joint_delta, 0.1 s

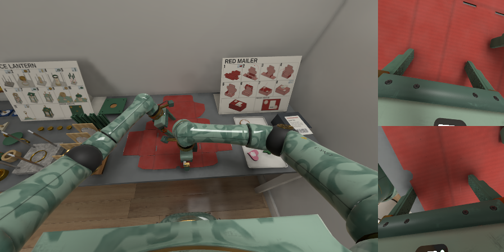R joints 64 14 -87 96 88 -106 27, 397 -4 14, 3 0 -100, 100 0 3, 110. L joints 54 13 -46 62 91 -90 -36, 566 61 18, 0 -50 -87, -100 -1 0, 109. Torso joints 295. Base. Head -3 53. Camera 155 -4 572, 60 -3 -80, -5 -100 0

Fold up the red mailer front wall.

R501500503493485506494499 L496495498489494507491501 B500500500
